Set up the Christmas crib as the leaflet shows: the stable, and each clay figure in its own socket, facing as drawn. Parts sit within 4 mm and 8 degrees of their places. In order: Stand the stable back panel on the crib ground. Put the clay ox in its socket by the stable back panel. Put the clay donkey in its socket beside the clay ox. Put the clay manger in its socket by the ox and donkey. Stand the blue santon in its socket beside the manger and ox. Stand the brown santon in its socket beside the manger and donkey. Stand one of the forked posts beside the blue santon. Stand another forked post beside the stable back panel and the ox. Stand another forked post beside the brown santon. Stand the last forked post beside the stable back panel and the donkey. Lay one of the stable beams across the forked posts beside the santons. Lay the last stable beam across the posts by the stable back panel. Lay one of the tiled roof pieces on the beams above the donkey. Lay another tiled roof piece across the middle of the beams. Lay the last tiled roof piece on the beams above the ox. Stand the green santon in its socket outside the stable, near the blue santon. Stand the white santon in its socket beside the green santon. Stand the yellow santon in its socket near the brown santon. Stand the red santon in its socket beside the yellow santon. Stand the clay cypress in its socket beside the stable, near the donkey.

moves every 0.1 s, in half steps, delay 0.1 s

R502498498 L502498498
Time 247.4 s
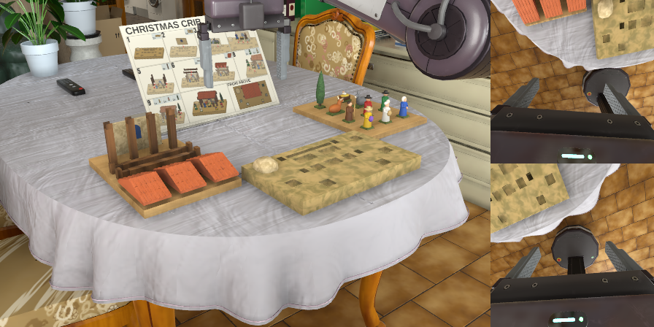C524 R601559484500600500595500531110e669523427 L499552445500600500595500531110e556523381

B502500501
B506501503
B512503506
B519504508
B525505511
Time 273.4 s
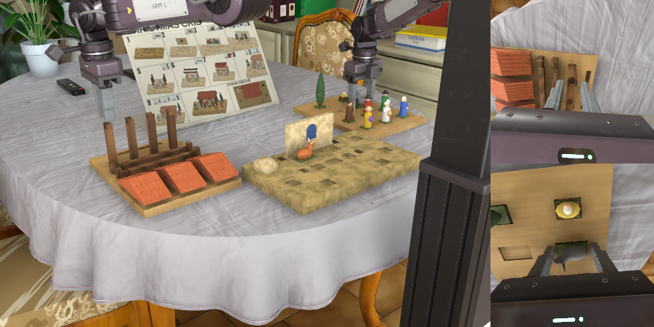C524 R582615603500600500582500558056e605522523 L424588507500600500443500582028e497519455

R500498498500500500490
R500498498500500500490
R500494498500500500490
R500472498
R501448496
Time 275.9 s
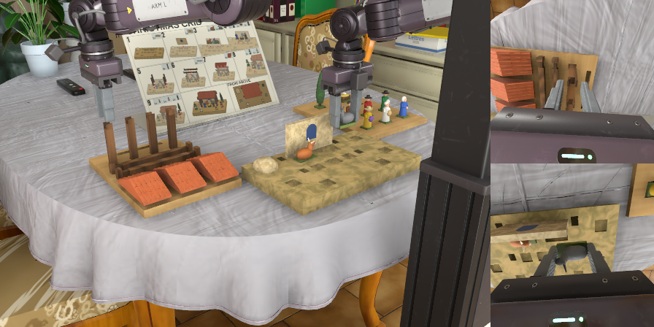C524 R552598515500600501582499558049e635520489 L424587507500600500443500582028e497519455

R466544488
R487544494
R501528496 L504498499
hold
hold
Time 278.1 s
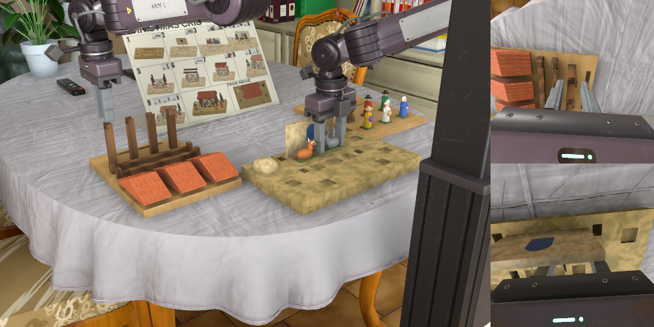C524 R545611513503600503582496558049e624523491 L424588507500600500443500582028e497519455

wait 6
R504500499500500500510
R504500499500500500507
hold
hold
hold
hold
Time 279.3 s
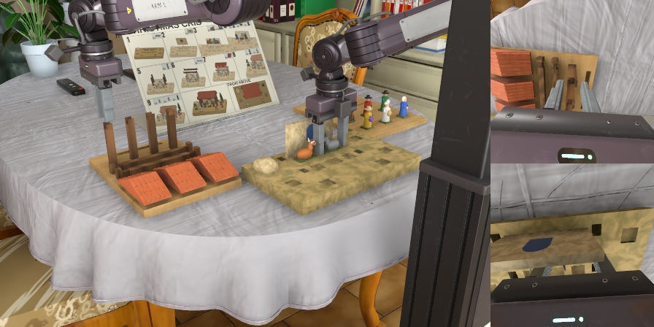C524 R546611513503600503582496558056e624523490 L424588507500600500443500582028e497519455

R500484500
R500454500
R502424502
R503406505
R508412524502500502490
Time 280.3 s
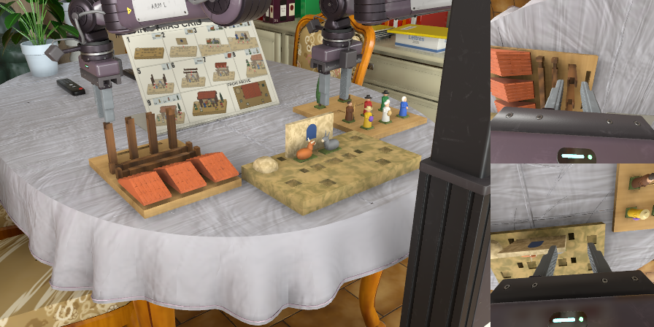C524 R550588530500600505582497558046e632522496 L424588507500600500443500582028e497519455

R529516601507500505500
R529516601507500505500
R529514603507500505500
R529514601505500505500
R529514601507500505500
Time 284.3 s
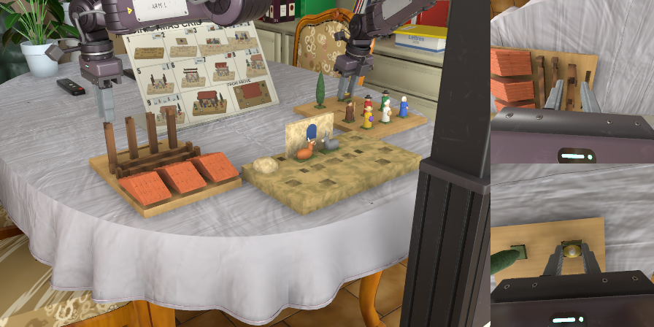C524 R572611616485597521582500557030e602521524 L424588507500600500443500582028e497519455

R498434487
R495440469
R491448446
R489468421
R485484402
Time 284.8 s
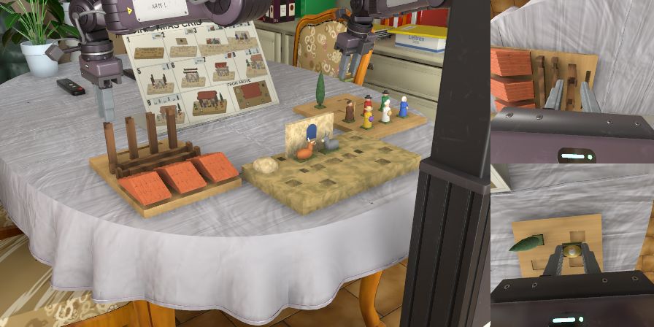C524 R571594610485597521582500557030e604524512 L424588507500600500443500582028e497519455

R484492394
R484494394
R484496396
R484496396e537486429
R484496396
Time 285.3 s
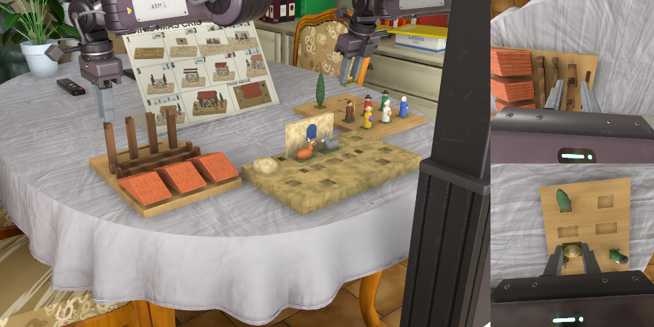C524 R567591581485597522582500557030e612524488 L424588507500600500443500582028e497519455

R484496396
R486494396
R486494396
R485496398
R483496398
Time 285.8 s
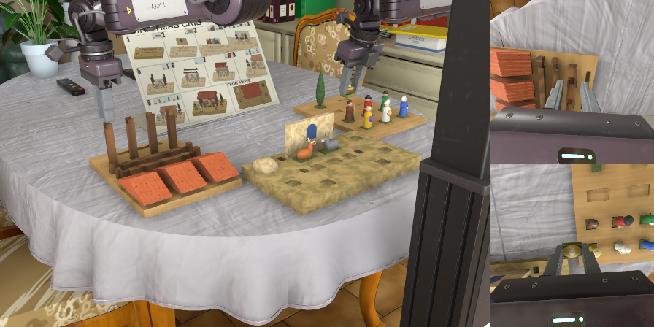C524 R562590552485597521582500557030e628518474 L424588507500600500443500582028e497519455

R481494397
R481494397e533492510
R478496397e515498509
R473494398e499504506
R466494403e478508498
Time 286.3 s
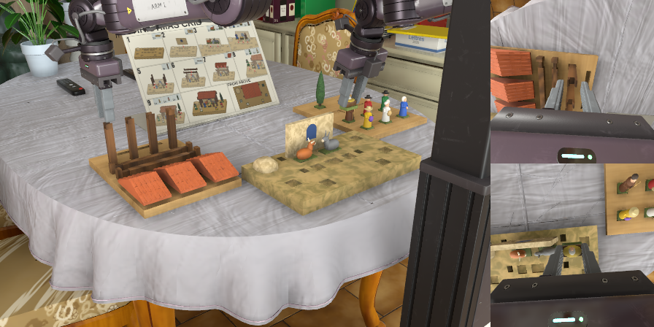C524 R556589524485597521582500557030e640514475 L424588507500600500443500582028e497519455

R460500406
R462514418
R471532436
R483550460
R493560483
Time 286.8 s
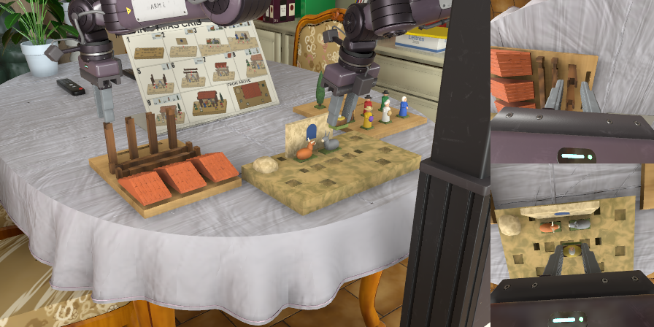C524 R546592500485597522582500557030e632516472 L424588507500600500443500582028e497519455

R501558496
R502548498
R502528498
hold
hold
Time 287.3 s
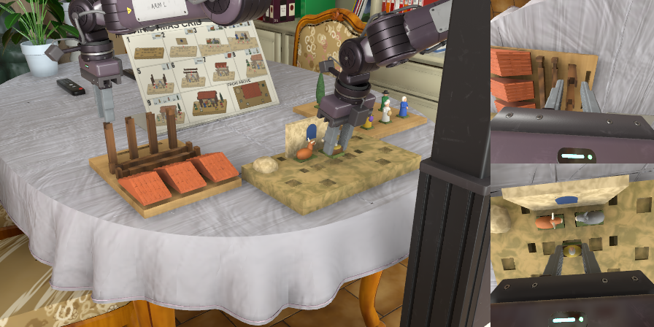C524 R545605498485597521582500557030e629516471 L424588507500600500443500582028e497519455

hold
R504506501
R502514500500498502500
R500514502
R502512500
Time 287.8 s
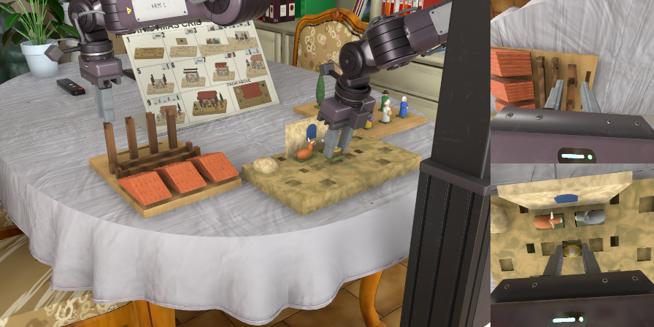C524 R545607498485597521582501558030e629516471 L424588507500600500443500582028e497519455

R502510498
R504510499
hold
R502500500
hold
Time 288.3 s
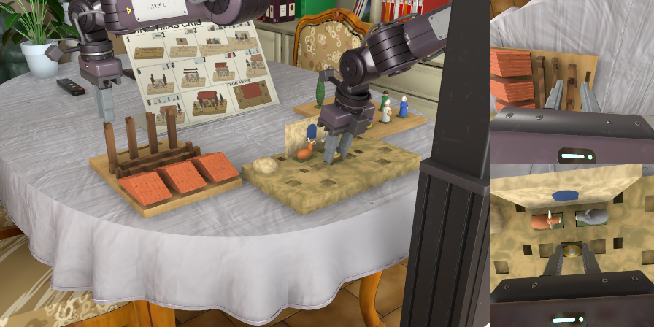C524 R545610498484597521582501558030e629516471 L424588507500600500443500582028e497519455

hold
R502500498500500500510
hold
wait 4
R502494500
R505468505
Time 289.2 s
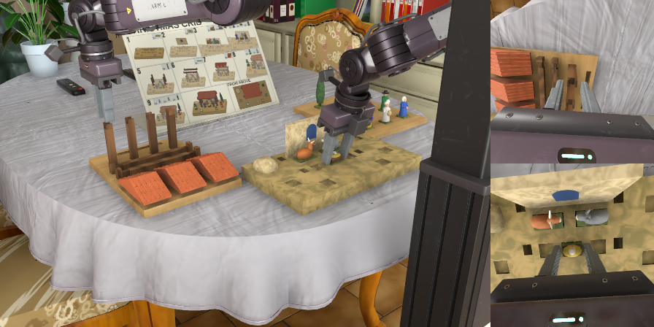C524 R545610498484597521582501558040e629516471 L424588507500600500443500582028e497519455

R512442512500500500495
R530442538
R550458564
R563476580
R568488587
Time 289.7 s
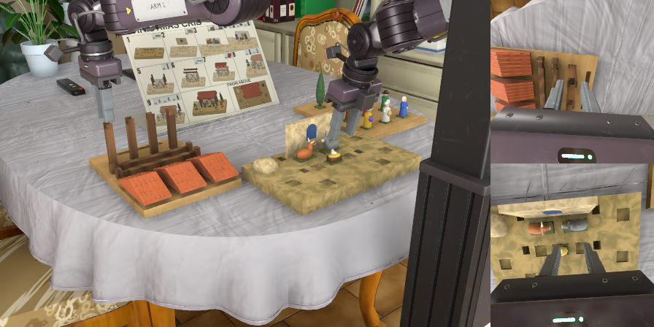C524 R551598506484597521582501558035e637514473 L424588507500600500443500582028e497519455

R568494589
R566496587
R566496587
R566494587
R566494587
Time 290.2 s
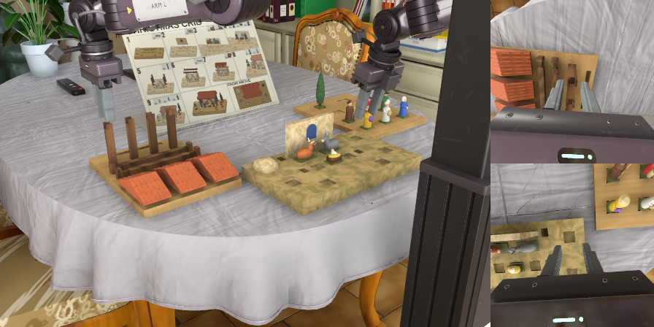C524 R569597531484597521582501558035e647509473 L424588507500600500443500582028e497519455

R568496585
R568496587
R566494587
R566494585
R566494585
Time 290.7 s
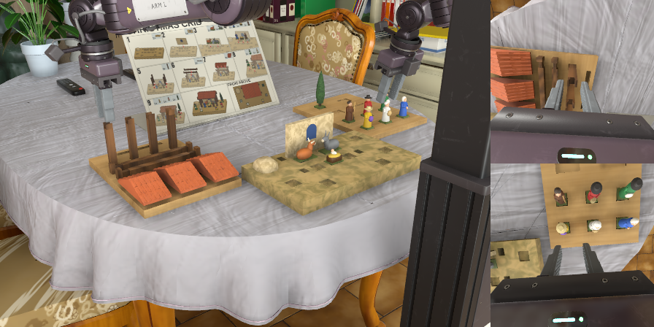C524 R587595555484597521582501558035e638513470 L424588507500600500443500582028e497519455

R566494585
R563498582
R545514559500500498500
R525526531
R512518510
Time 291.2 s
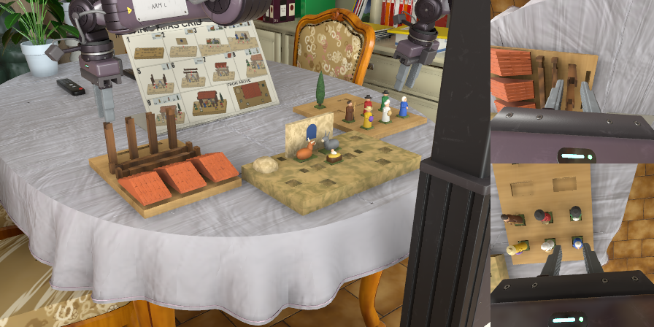C524 R603596577485597521582501558035e631520484 L424588507500600500443500582028e497519455

R504506501
hold
R500498498
R500502498
R500520498
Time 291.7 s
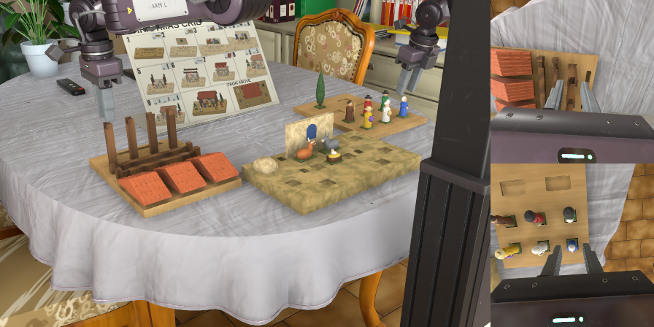C524 R605599578485597521582500558035e632520486 L424588507500600500443500582028e497519455

R500538498
R500544498502502500500
R500542498
R500532498
R500520500
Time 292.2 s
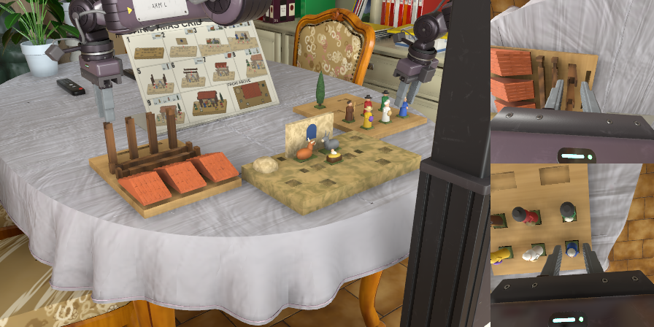C524 R605608578485597521582500557035e634520488 L424588507500600500443500582028e497519455

R500508498
hold
hold
R500498498500500500465
hold
R500500500
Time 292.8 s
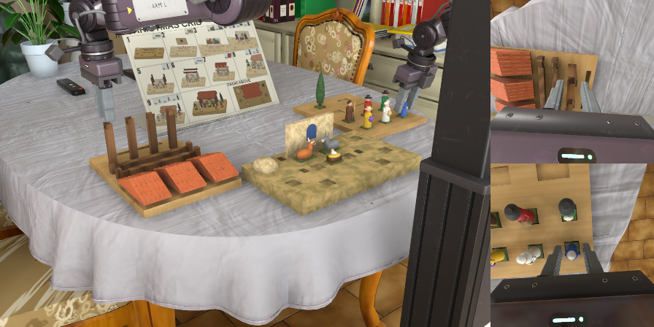C524 R605611578485597522582500557035e634520489 L424588507500600500443500582028e497519455

hold
hold
hold
hold
Re511498508
Re524496514
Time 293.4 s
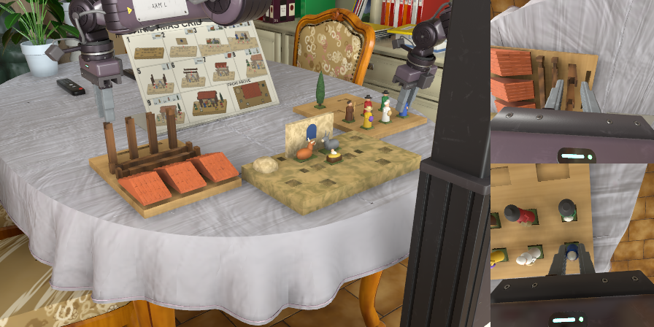C524 R605611579485597522582500557019e634520489 L424588507500600500443500582028e497519455

R500496498e529492517
R499478492e531488507
R499456482e523488486
R493458448
R487472414
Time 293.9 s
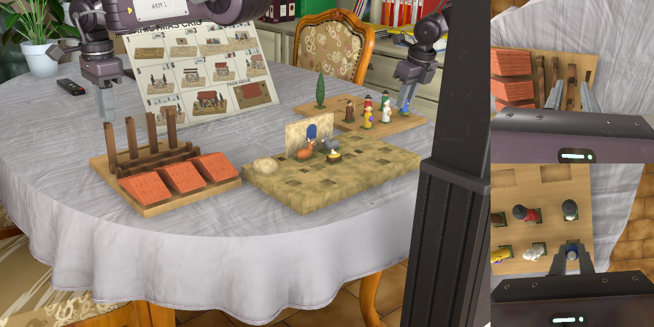C524 R605606577485597522582500557019e641518489 L424588507500600500443500582028e497519455

R475480398
R465482396
R454484405
R440484412
R431484419
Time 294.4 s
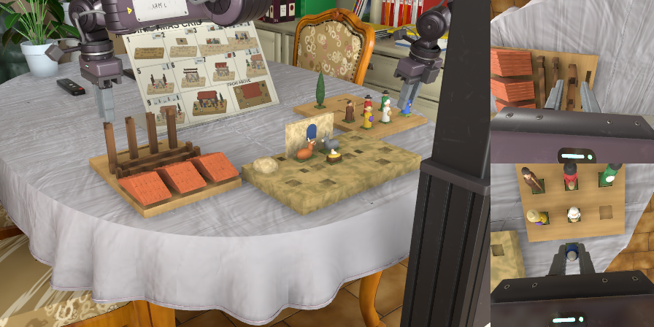C524 R596600551485597522582500557019e646508470 L424588507500600500443500582028e497519455

R426486424
R424486426
R424484426
R424484426
R424484426
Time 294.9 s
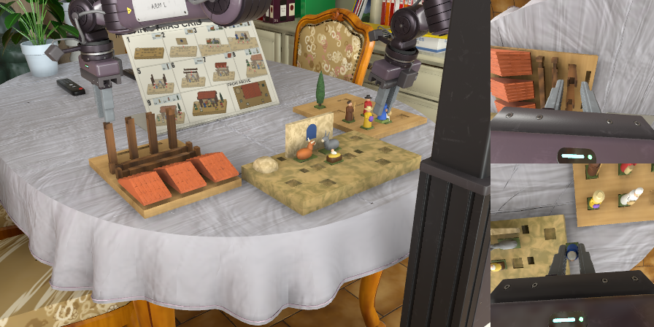C524 R575596530485597522582500557019e650506470 L424588507500600500443500582028e497519455

R424484424
R424484424
R424484426e436530497
R424484426e425526485
R424488426
